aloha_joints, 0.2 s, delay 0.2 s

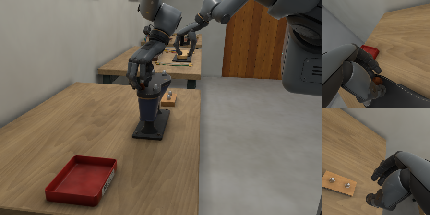R joints -8 142 -16 128 84 -12 56, 512 -387 217, 0 0 -100, 100 0 0, 29, tips 17 24 124, 26 69 125, 6 69 125, -13 40 67. L joints 112 32 -109 85 -86 91 -42, 527 42 178, 0 0 -100, -34 -94 0, 26, tips 16 -26 124, 25 -68 124, 6 -68 124, -13 -40 66. Torso joints 649. Base. Camera 164 837 416, 33 -88 -34, -93 -35 2
[1.959, 0.563, -1.900, 1.482, -1.495, 1.590, -0.735, 0.27, 0.016, -0.026, 0.124, 0.025, -0.068, 0.124, 0.006, -0.068, 0.124, -0.013, -0.040, 0.066, -0.134, 2.476, -0.284, 2.229, 1.465, -0.211, 0.971, 0.31, 0.017, 0.024, 0.124, 0.026, 0.069, 0.125, 0.006, 0.069, 0.125, -0.013, 0.040, 0.067, 0.649, 0.000, 0.000, 0.000]

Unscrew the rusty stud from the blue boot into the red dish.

[1.985, 0.836, -1.884, 1.858, -1.850, 1.184, -1.301, 0.27, 0.017, -0.026, 0.123, 0.025, -0.068, 0.124, 0.006, -0.069, 0.124, -0.013, -0.040, 0.066, -0.130, 2.479, -0.286, 2.230, 1.472, -0.211, 0.966, 0.30, 0.017, 0.024, 0.124, 0.026, 0.069, 0.125, 0.006, 0.069, 0.125, -0.013, 0.040, 0.067, 0.649, 0.000, 0.000, 0.000]
